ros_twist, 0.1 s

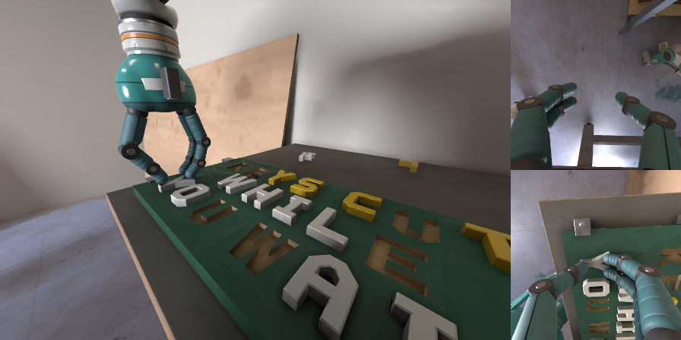R 370 229 42, 1 1 -100, 91 -41 1, 21, tips 0 -20 144, 12 19 146, -12 19 146. L 250 635 154, 1 0 -100, -43 -90 -1, 56, tips 0 37 145, 12 -35 147, -12 -36 146. Base. Camera 182 30 132, 88 32 -34, 34 -94 0

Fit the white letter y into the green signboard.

right_twist: {linear: {x: -0.001, y: 0.001, z: 0.058}, angular: {x: 0.00, y: 0.00, z: 0.00}}
right_gripper: {position: 0.021}
right_thumb: {thumb_x: 0.000, thumb_y: 0.009, thumb_z: 0.003}
right_index: {index_x: 0.000, index_y: -0.010, index_z: -0.004}
right_middle: {middle_x: 0.000, middle_y: -0.013, middle_z: -0.008}
left_twist: {linear: {x: 0.000, y: 0.000, z: 0.000}, angular: {x: 0.00, y: 0.00, z: 0.00}}
left_gripper: {position: 0.056}
left_thumb: {thumb_x: 0.000, thumb_y: 0.000, thumb_z: 0.000}
left_index: {index_x: 0.000, index_y: 0.000, index_z: 0.000}
left_middle: {middle_x: 0.000, middle_y: 0.000, middle_z: 0.000}
cmd_vel: {linear: {x: 0.000, y: 0.000}, angular: {z: 0.00}}
